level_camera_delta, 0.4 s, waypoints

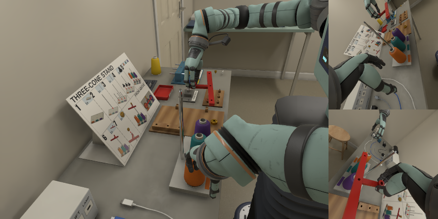R 75 337 649, 0 100 1, -58 0 -82, 10, tips 13 27 104, 20 49 105, 5 50 105. L 57 385 302, 0 100 0, 40 0 -91, 62, tips 13 -2 105, 20 -77 106, 5 -76 105. Base. Camera 587, -4 55 83, 100 7 0

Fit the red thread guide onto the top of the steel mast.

R468446424499521500490t500512496i499494497m500493497 L500500499500500500501t500500500i500500500m500500500 B500500500
